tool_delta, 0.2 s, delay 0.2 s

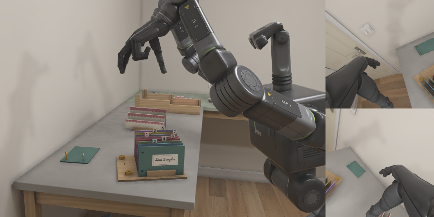R -82 65 1247, 0 100 0, -99 0 -15, 96, tips 15 -12 123, 24 105 124, 6 106 125, -10 40 70, -22 39 63. L -53 89 841, 0 100 0, 99 0 15, 96, tips 15 12 123, 24 -105 124, 6 -106 125, -10 -40 66, -22 -39 60. Base. Camera 477, 1 23 97, 100 -4 0

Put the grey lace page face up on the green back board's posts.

R497520509487516509479t500514502i500481501m500484500r500500496l501500497 L512508511501501510477t500483501i500519501m500516500r500500500l500500500
